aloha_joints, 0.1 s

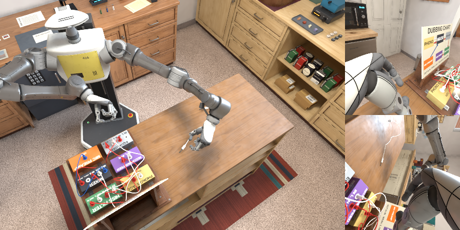R joints 111 42 -99 132 23 -52 40, 530 118 266, 83 4 -56, -5 100 1, 12, tips 16 31 122, 18 71 124, 6 47 80, -11 44 71. L joints 57 62 -11 55 98 -86 6, 716 498 234, -8 -66 -75, -99 13 0, 12, tips 16 -31 122, 18 -71 123, 7 -47 80, -11 -44 71. Torso joints 679. Base. Camera 1219 281 1288, -54 13 -83, 21 98 2
[0.995, 1.086, -0.192, 0.958, 1.712, -1.492, 0.107, 0.12, 0.016, -0.031, 0.122, 0.018, -0.071, 0.123, 0.007, -0.047, 0.080, -0.011, -0.044, 0.071, 1.941, 0.731, -1.728, 2.298, 0.403, -0.915, 0.700, 0.11, 0.016, 0.031, 0.122, 0.018, 0.071, 0.124, 0.006, 0.047, 0.080, -0.011, 0.044, 0.071, 0.679, 0.000, 0.000, 0.000]

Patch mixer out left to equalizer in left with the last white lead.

[0.989, 1.088, -0.189, 0.967, 1.714, -1.490, 0.111, 0.12, 0.016, -0.030, 0.122, 0.017, -0.071, 0.123, 0.006, -0.047, 0.081, -0.011, -0.044, 0.072, 1.943, 0.732, -1.728, 2.301, 0.404, -0.919, 0.701, 0.11, 0.016, 0.031, 0.122, 0.017, 0.071, 0.124, 0.006, 0.047, 0.080, -0.011, 0.044, 0.071, 0.679, -0.003, 0.018, 0.095]
